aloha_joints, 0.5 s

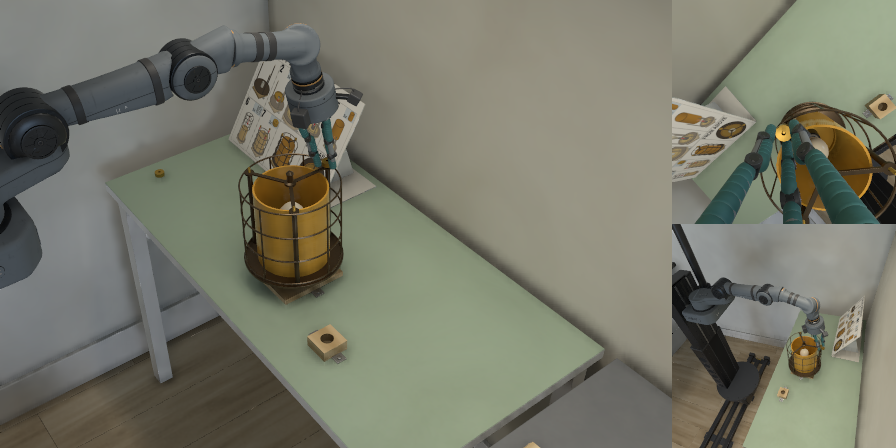R joints -14 17 79 24 -21 77 154, 796 5 276, 20 0 -98, 1 -100 0, 25. Torso joints 948. Base. Camera -99 -1232 1333, 46 62 -63, 80 -60 -1
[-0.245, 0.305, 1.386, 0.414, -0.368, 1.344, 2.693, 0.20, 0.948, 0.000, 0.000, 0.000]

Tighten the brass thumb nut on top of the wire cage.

[-0.272, 0.344, 1.396, 0.392, -0.367, 1.355, 2.879, 0.17, 0.948, 0.000, 0.000, 0.000]
